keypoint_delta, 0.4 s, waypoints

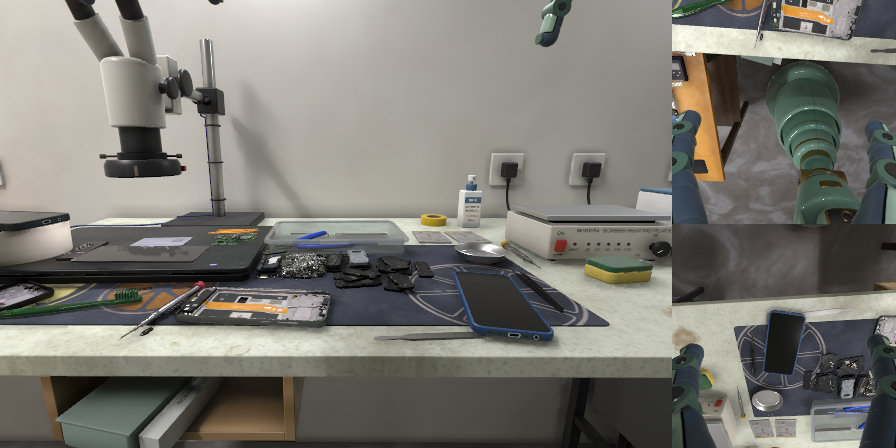R 174 -70 213, 0 100 0, -100 0 0, 83, tips 0 -49 96, 0 49 97. L -144 -121 288, 0 100 0, 100 0 0, 83, tips 0 50 96, 0 -49 97. Camera 928, 0 22 98, 100 0 0

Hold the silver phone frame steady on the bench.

R495503501483500505516499500t500511500i500488500 L499506500485500503516499503t500489498i500512497
